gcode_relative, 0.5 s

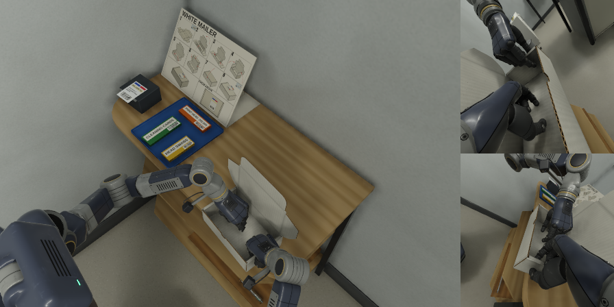R 495 -120 893, 1 7 -100, 26 96 8, 5, tips 16 34 123, 16 65 125, 6 44 68, -10 41 61, -21 40 55. L 539 14 867, 14 0 -99, -10 100 -1, 17, tips 15 -25 123, 15 -71 124, 7 -43 73, -9 -40 65, -21 -39 59. Base. Camera 138 -393 2019, 41 43 -80, 73 -68 0

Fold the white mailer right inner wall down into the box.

T1 G91 G1 X-0.4 Y-2.1 Z2.1 A12.7 B-3.3 C-0.6 S0.0
T1 M100 (thumb) 0.7 5.5 -1.9
T1 M100 (index) 1.2 -8.4 -2.8
T1 M100 (middle) 0.1 0.2 -1.0
T1 M100 (ring) 0.1 0.4 -1.3
T1 M100 (little) 0.2 -0.2 -1.2
T2 G91 G1 X0.0 Y-0.3 Z0.0 A0.0 B0.0 C0.0 S23.4
